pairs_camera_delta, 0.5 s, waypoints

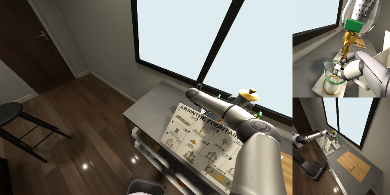R 404 68 658, 38 28 88, 73 50 -47, 5, tips 13 27 104, 13 51 105, 6 38 54, -8 36 48. Base. Head 11 46. Camera 682, 0 -70 -72

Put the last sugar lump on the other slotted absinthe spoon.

position x=+0 y=+0 z=+0 rotation rx=-0.1 ry=+0.0 rz=+0.0 grip=+11 thumb thumb_x=+0 thumb_y=-9 thumb_z=+0 index index_x=+0 index_y=+8 index_z=+0 middle middle_x=+0 middle_y=+0 middle_z=+2 ring ring_x=+0 ring_y=-1 ring_z=+3 | base forward=+0 left=+0 turn_left=+0.0
